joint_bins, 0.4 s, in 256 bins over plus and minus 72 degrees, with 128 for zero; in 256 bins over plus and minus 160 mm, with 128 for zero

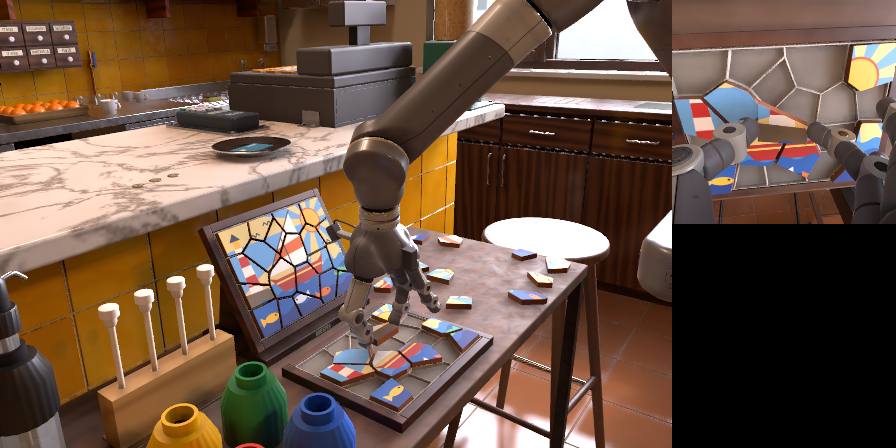R joints -63 39 -23 100 -1 53 116, 468 381 65, 5 -8 -100, -8 -99 8, 47, tips 0 -37 175, 30 96 176, 0 33 178, -30 103 174. Torso joints 708. Base. Camera -15 1039 517, 62 -71 -33, -76 -65 -3

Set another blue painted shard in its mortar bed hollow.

118 135 131 116 125 135 133 54 128 128 128 128 128 128 128 128 128 128 128 128 128 128 128 128
